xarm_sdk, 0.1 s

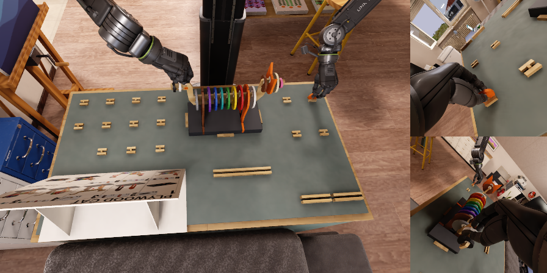R 505 -141 232, 0 6 -100, -9 99 6, 8, tips 12 29 104, 20 49 105, 5 49 105, -8 36 47, -18 35 43. L 390 346 47, 10 1 -99, -99 -10 -10, 3, tips 13 -30 105, 21 -46 107, 5 -46 106, -9 -34 55, -18 -33 50. Base. Camera 931 -64 710, -46 0 -89, -3 100 1
right.set_servo_cartesian([505.1, -141.0, 232.4, 176.5, 0.3, -174.9])
right.set_gripper_position(79)
right.move_thumb(12.5, 28.6, 104.1)
right.move_index(20.2, 48.7, 105.4)
right.move_middle(5.3, 48.8, 105.4)
right.move_ring(-8.1, 35.7, 47.2)
right.move_little(-18.2, 34.8, 42.7)
left.set_servo_cartesian([390.2, 346.5, 47.4, -174.2, 0.2, -84.5])
left.set_gripper_position(36)
left.move_thumb(12.7, -30.2, 105.1)
left.move_index(20.7, -45.9, 106.6)
left.move_middle(4.9, -46.5, 106.1)
left.move_ring(-8.7, -33.9, 55.1)
left.move_little(-18.3, -32.9, 49.8)
base.move(0.0, 0.0, 0.0)

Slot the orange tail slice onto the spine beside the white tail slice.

right.set_servo_cartesian([504.7, -141.7, 246.7, 176.5, 0.3, -175.3])
right.set_gripper_position(159)
right.move_thumb(12.5, 23.6, 104.1)
right.move_index(20.2, 54.2, 105.4)
right.move_middle(5.3, 54.4, 105.4)
right.move_ring(-8.3, 35.0, 47.9)
right.move_little(-18.2, 34.8, 44.2)
left.set_servo_cartesian([389.8, 346.4, 46.1, -174.2, 0.3, -84.5])
left.set_gripper_position(0)
left.move_thumb(13.2, -37.5, 102.0)
left.move_index(19.2, -41.4, 104.0)
left.move_middle(4.9, -43.9, 103.6)
left.move_ring(-8.8, -34.1, 55.5)
left.move_little(-18.0, -33.0, 49.9)
base.move(-0.2, 0.1, 0.0)
